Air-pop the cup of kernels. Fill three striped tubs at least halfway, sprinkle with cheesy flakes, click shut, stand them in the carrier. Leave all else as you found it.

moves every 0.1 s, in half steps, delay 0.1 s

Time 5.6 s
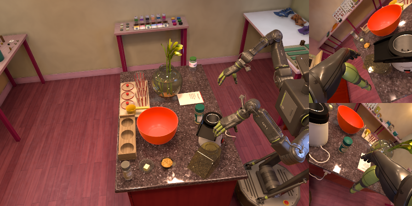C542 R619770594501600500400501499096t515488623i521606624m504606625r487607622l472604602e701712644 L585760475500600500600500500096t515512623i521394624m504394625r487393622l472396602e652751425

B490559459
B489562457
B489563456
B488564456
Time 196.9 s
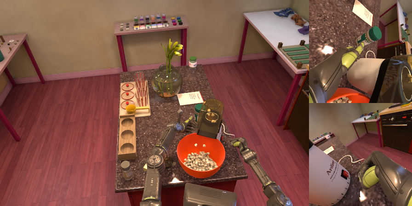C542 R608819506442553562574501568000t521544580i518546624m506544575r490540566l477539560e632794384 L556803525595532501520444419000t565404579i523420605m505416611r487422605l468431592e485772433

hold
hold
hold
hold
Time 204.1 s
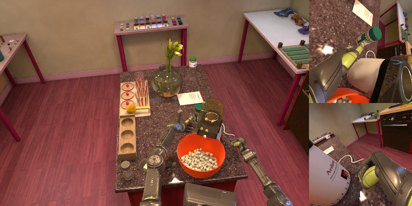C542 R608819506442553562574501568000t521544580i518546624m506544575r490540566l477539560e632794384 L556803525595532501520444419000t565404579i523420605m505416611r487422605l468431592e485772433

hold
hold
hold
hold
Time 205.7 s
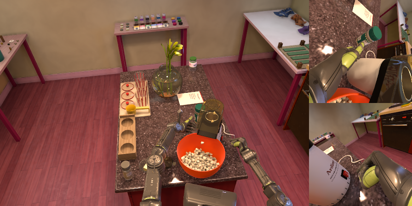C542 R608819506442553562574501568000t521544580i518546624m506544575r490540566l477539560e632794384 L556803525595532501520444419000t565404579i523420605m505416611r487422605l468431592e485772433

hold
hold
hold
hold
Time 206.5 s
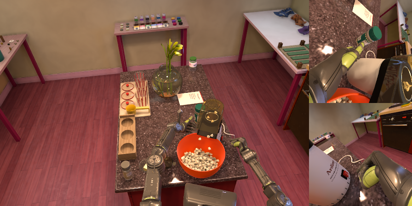C542 R608819506442553562574501568000t521544580i518546624m506544575r490540566l477539560e632794384 L556803525595532501520444419000t565404579i523420605m505416611r487422605l468431592e485772433

hold
hold
hold
hold
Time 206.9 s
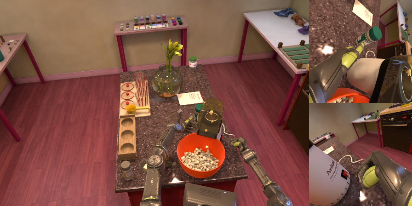C542 R608819506442553562574501568000t521544580i518546624m506544575r490540566l477539560e632794384 L556803525595532501520444419000t565404579i523420605m505416611r487422605l468431592e485772433

hold
hold
hold
hold
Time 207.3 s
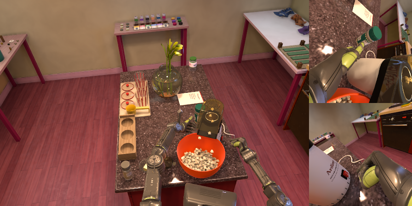C542 R608819506442553562574501568000t521544580i518546624m506544575r490540566l477539560e632794384 L556803525595532501520444419000t565404579i523420605m505416611r487422605l468431592e485772433

hold
hold
hold
hold
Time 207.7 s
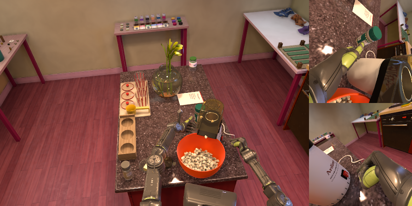C542 R608819506442553562574501568000t521544580i518546624m506544575r490540566l477539560e632794384 L556803525595532501520444419000t565404579i523420605m505416611r487422605l468431592e485772433

hold
hold
hold
hold
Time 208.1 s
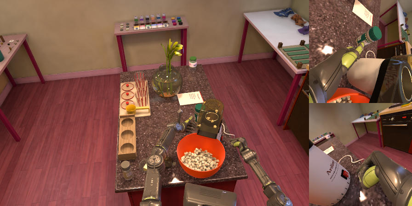C542 R608819506442553562574501568000t521544580i518546624m506544575r490540566l477539560e632794384 L556803525595532501520444419000t565404579i523420605m505416611r487422605l468431592e485772433

hold
hold
hold
hold
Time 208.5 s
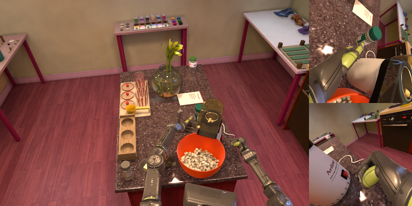C542 R608819506442553562574501568000t521544580i518546624m506544575r490540566l477539560e632794384 L556803525595532501520444419000t565404579i523420605m505416611r487422605l468431592e485772433

hold
hold
hold
hold
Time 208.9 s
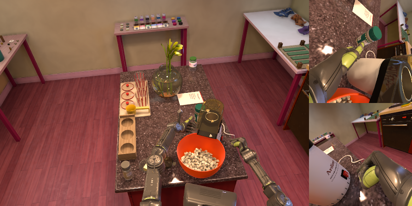C542 R608819506442553562574501568000t521544580i518546624m506544575r490540566l477539560e632794384 L556803525595532501520444419000t565404579i523420605m505416611r487422605l468431592e485772433

hold
hold
hold
hold
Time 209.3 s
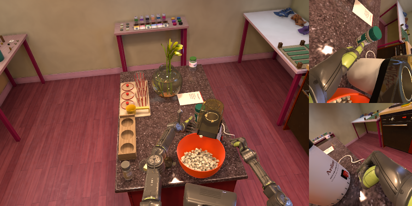C542 R608819506442553562574501568000t521544580i518546624m506544575r490540566l477539560e632794384 L556803525595532501520444419000t565404579i523420605m505416611r487422605l468431592e485772433

hold
hold
hold
hold
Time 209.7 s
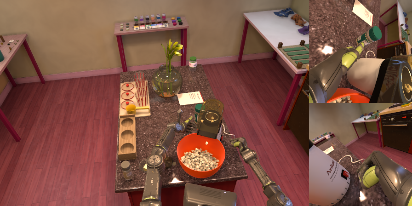C542 R608819506442553562574501568000t521544580i518546624m506544575r490540566l477539560e632794384 L556803525595532501520444419000t565404579i523420605m505416611r487422605l468431592e485772433

hold
hold
hold
hold
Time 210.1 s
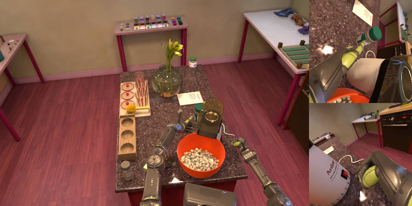C542 R608819506442553562574501568000t521544580i518546624m506544575r490540566l477539560e632794384 L556803525595532501520444419000t565404579i523420605m505416611r487422605l468431592e485772433

hold
hold
hold
hold
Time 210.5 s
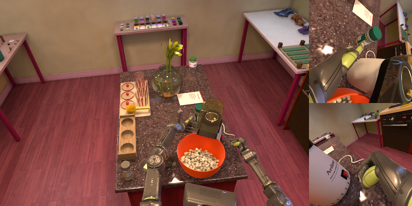C542 R608819506442553562574501568000t521544580i518546624m506544575r490540566l477539560e632794384 L556803525595532501520444419000t565404579i523420605m505416611r487422605l468431592e485772433

hold
hold
hold
hold
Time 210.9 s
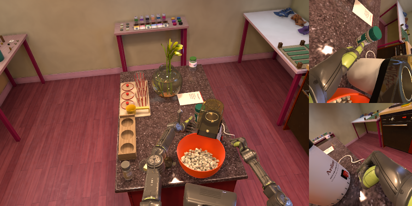C542 R608819506442553562574501568000t521544580i518546624m506544575r490540566l477539560e632794384 L556803525595532501520444419000t565404579i523420605m505416611r487422605l468431592e485772433

hold
hold
hold
hold
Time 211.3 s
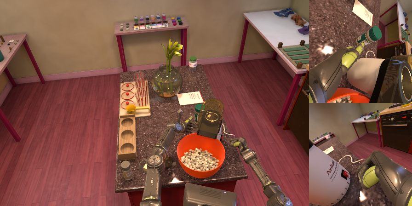C542 R608819506442553562574501568000t521544580i518546624m506544575r490540566l477539560e632794384 L556803525595532501520444419000t565404579i523420605m505416611r487422605l468431592e485772433

hold
hold
hold
hold
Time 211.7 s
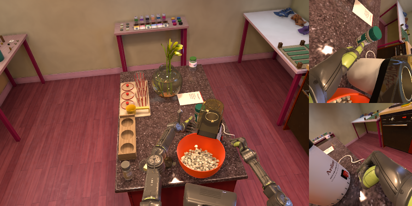C542 R608819506442553562574501568000t521544580i518546624m506544575r490540566l477539560e632794384 L556803525595532501520444419000t565404579i523420605m505416611r487422605l468431592e485772433

hold
hold
hold
hold
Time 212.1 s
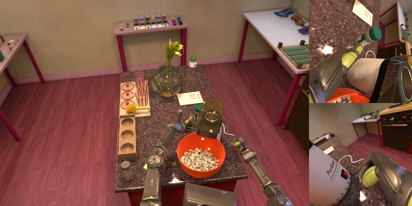C542 R608819506442553562574501568000t521544580i518546624m506544575r490540566l477539560e632794384 L556803525595532501520444419000t565404579i523420605m505416611r487422605l468431592e485772433

hold
hold
hold
hold
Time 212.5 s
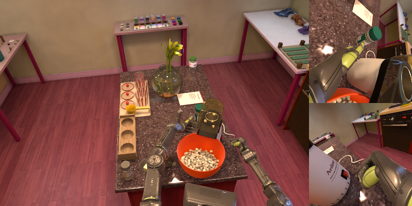C542 R608819506442553562574501568000t521544580i518546624m506544575r490540566l477539560e632794384 L556803525595532501520444419000t565404579i523420605m505416611r487422605l468431592e485772433

hold
hold
hold
hold
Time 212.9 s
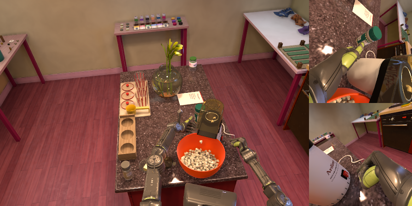C542 R608819506442553562574501568000t521544580i518546624m506544575r490540566l477539560e632794384 L556803525595532501520444419000t565404579i523420605m505416611r487422605l468431592e485772433

hold
hold
hold
hold
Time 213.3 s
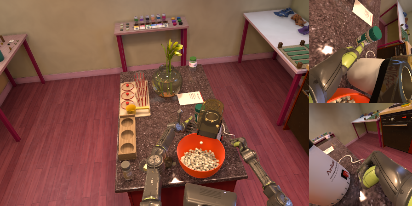C542 R608819506442553562574501568000t521544580i518546624m506544575r490540566l477539560e632794384 L556803525595532501520444419000t565404579i523420605m505416611r487422605l468431592e485772433

hold
hold
hold
hold
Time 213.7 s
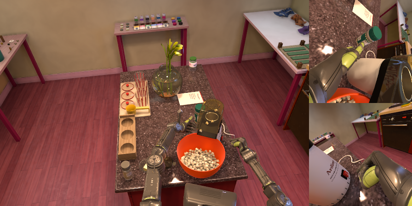C542 R608819506442553562574501568000t521544580i518546624m506544575r490540566l477539560e632794384 L556803525595532501520444419000t565404579i523420605m505416611r487422605l468431592e485772433

hold
hold
hold
hold
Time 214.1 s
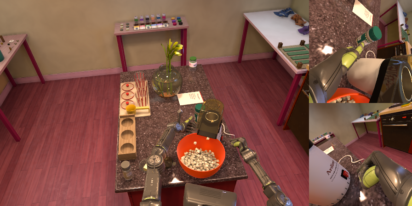C542 R608819506442553562574501568000t521544580i518546624m506544575r490540566l477539560e632794384 L556803525595532501520444419000t565404579i523420605m505416611r487422605l468431592e485772433

hold
hold
hold
hold
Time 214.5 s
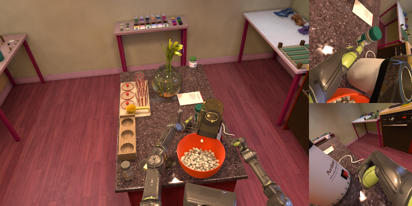C542 R608819506442553562574501568000t521544580i518546624m506544575r490540566l477539560e632794384 L556803525595532501520444419000t565404579i523420605m505416611r487422605l468431592e485772433

hold
hold
hold
hold
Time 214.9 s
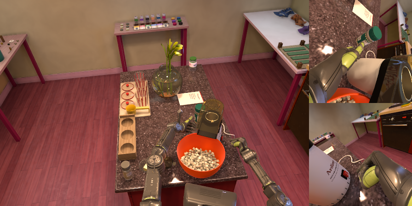C542 R608819506442553562574501568000t521544580i518546624m506544575r490540566l477539560e632794384 L556803525595532501520444419000t565404579i523420605m505416611r487422605l468431592e485772433

hold
hold
hold
hold
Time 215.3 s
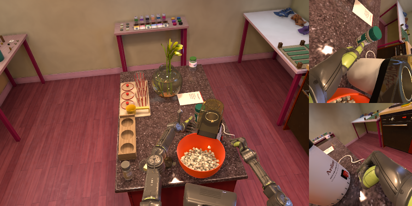C542 R608819506442553562574501568000t521544580i518546624m506544575r490540566l477539560e632794384 L556803525595532501520444419000t565404579i523420605m505416611r487422605l468431592e485772433

hold
hold
hold
hold
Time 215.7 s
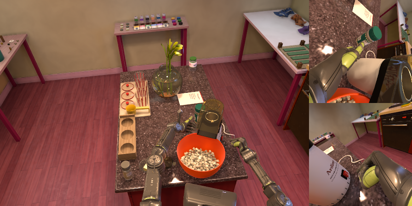C542 R608819506442553562574501568000t521544580i518546624m506544575r490540566l477539560e632794384 L556803525595532501520444419000t565404579i523420605m505416611r487422605l468431592e485772433

hold
hold
hold
hold
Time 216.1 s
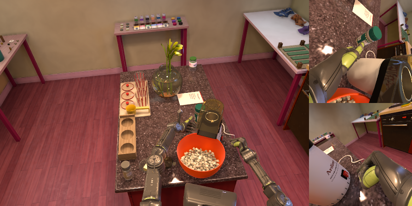C542 R608819506442553562574501568000t521544580i518546624m506544575r490540566l477539560e632794384 L556803525595532501520444419000t565404579i523420605m505416611r487422605l468431592e485772433

hold
hold
hold
hold
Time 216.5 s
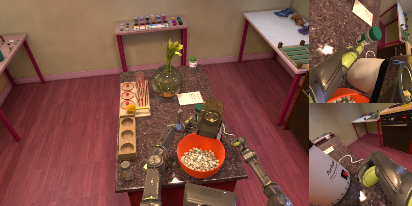C542 R608819506442553562574501568000t521544580i518546624m506544575r490540566l477539560e632794384 L556803525595532501520444419000t565404579i523420605m505416611r487422605l468431592e485772433

hold
hold
hold
hold
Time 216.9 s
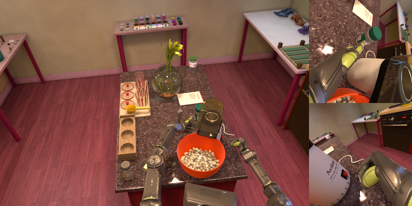C542 R608819506442553562574501568000t521544580i518546624m506544575r490540566l477539560e632794384 L556803525595532501520444419000t565404579i523420605m505416611r487422605l468431592e485772433

hold
hold
hold
hold
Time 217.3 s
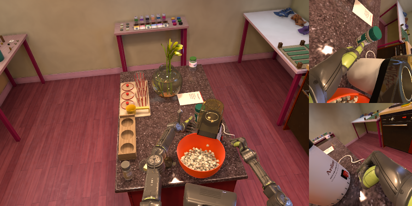C542 R608819506442553562574501568000t521544580i518546624m506544575r490540566l477539560e632794384 L556803525595532501520444419000t565404579i523420605m505416611r487422605l468431592e485772433

hold
hold
hold
hold
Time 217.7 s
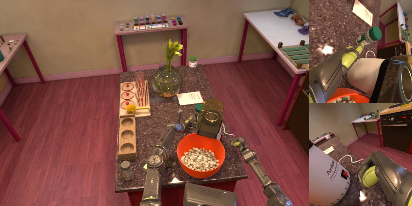C542 R608819506442553562574501568000t521544580i518546624m506544575r490540566l477539560e632794384 L556803525595532501520444419000t565404579i523420605m505416611r487422605l468431592e485772433

hold
hold
hold
hold
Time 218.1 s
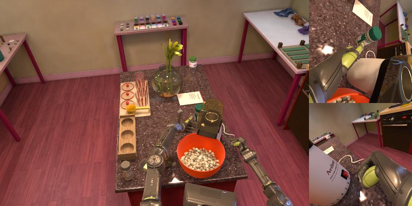C542 R608819506442553562574501568000t521544580i518546624m506544575r490540566l477539560e632794384 L556803525595532501520444419000t565404579i523420605m505416611r487422605l468431592e485772433

hold
hold
hold
hold
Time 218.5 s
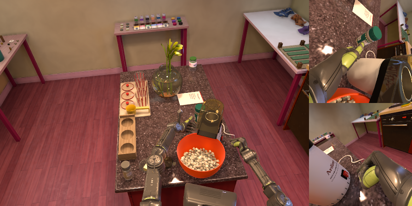C542 R608819506442553562574501568000t521544580i518546624m506544575r490540566l477539560e632794384 L556803525595532501520444419000t565404579i523420605m505416611r487422605l468431592e485772433

hold
hold
hold
hold
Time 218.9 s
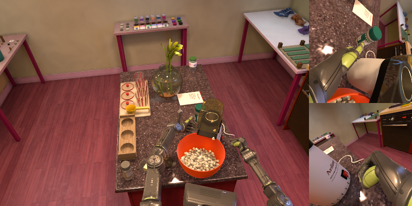C542 R608819506442553562574501568000t521544580i518546624m506544575r490540566l477539560e632794384 L556803525595532501519444419000t565404579i523420605m505416611r487422605l468431592e485772433

hold
hold
hold
hold
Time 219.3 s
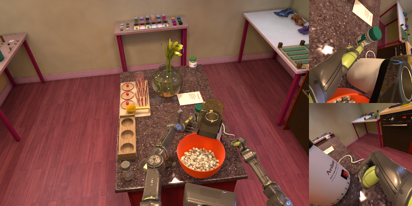C542 R608819506442553562574501568000t521544580i518546624m506544575r490540566l477539560e632794384 L556803525595532501520444419000t565404579i523420605m505416611r487422605l468431592e485772433

hold
hold
hold
hold
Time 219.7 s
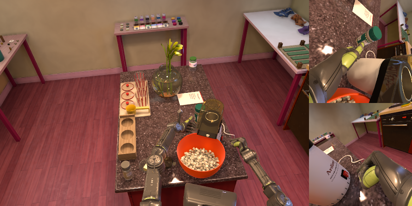C542 R608819506442553562574501568000t521544580i518546624m506544575r490540566l477539560e632794384 L556803525595532501520444419000t565404579i523420605m505416611r487422605l468431592e485772433

hold
hold
hold
hold
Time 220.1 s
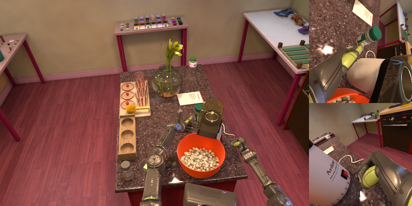C542 R608819506442553562574501568000t521544580i518546624m506544575r490540566l477539560e632794384 L556803525595532501520444419000t565404579i523420605m505416611r487422605l468431592e485772433

hold
hold
hold
hold
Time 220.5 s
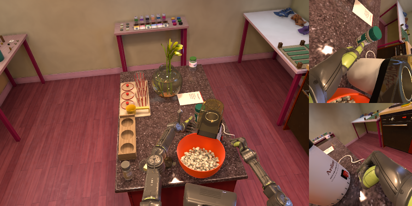C542 R608819506442553562574501568000t521544580i518546624m506544575r490540566l477539560e632794384 L556803525595532501520444419000t565404579i523420605m505416611r487422605l468431592e485772433

hold
hold
hold
hold
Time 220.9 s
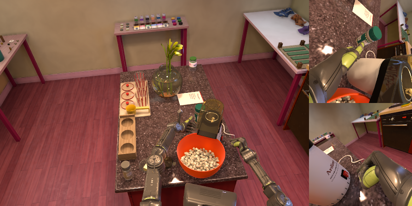C542 R608819506442553562574501568000t521544580i518546624m506544575r490540566l477539560e632794384 L556803525595532501520444419000t565404579i523420605m505416611r487422605l468431592e485772433

hold
hold
hold
hold
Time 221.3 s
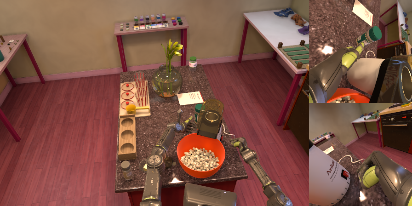C542 R608819506442553562574501568000t521544580i518546624m506544575r490540566l477539560e632794384 L556803525595532501520444419000t565404579i523420605m505416611r487422605l468431592e485772433

hold
hold
hold
hold
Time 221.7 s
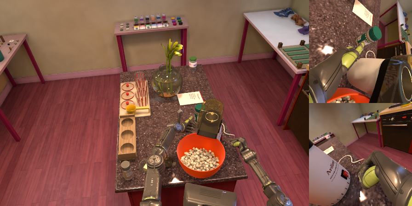C542 R608819506442553562574501568000t521544580i518546624m506544575r490540566l477539560e632794384 L556803525595532501520444419000t565404579i523420605m505416611r487422605l468431592e485772433

hold
hold
hold
hold
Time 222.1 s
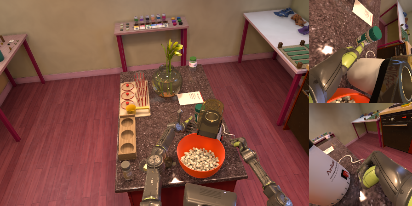C542 R608819506442553562574501568000t521544580i518546624m506544575r490540566l477539560e632794384 L556803525595532501520444419000t565404579i523420605m505416611r487422605l468431592e485772433

hold
hold
hold
hold
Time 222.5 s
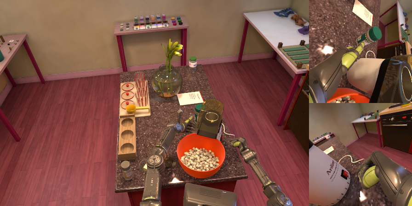C542 R608819506442553562574501568000t521544580i518546624m506544575r490540566l477539560e632794384 L556803525595532501520444419000t565404579i523420605m505416611r487422605l468431592e485772433

hold
hold
hold
hold
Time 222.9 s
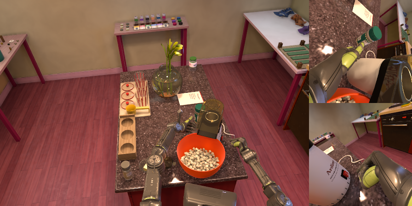C542 R608819506442553562574501568000t521544580i518546624m506544575r490540566l477539560e632794384 L556803525595532501520444419000t565404579i523420605m505416611r487422605l468431592e485772433

hold
hold
hold
hold
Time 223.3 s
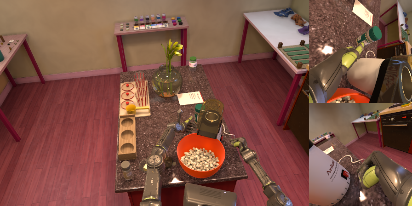C542 R608819506442553562574501568000t521544580i518546624m506544575r490540566l477539560e632794384 L556803525595532501520444419000t565404579i523420605m505416611r487422605l468431592e485772433

hold
hold
hold
hold
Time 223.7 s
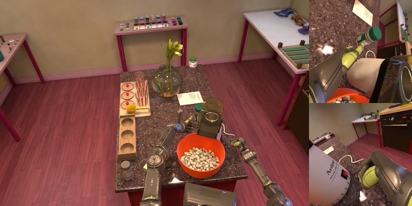C542 R608819506442553562574501568000t521544580i518546624m506544575r490540566l477539560e632794384 L556803525595532501520444419000t565404579i523420605m505416611r487422605l468431592e485772433

hold
hold
hold
hold
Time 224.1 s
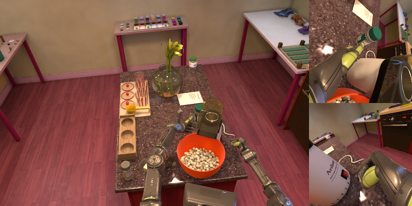C542 R608819506442553562574501568000t521544580i518546624m506544575r490540566l477539560e632794384 L556803525595532501520444419000t565404579i523420605m505416611r487422605l468431592e485772433

hold
hold
hold
hold
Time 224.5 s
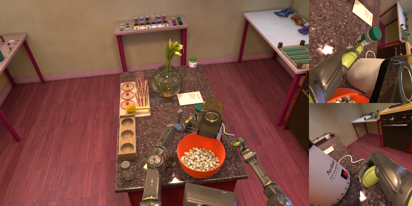C542 R608819506442553562574501568000t521544580i518546624m506544575r490540566l477539560e632794384 L556803525595532501520444419000t565404579i523420605m505416611r487422605l468431592e485772433

hold
hold
hold
hold
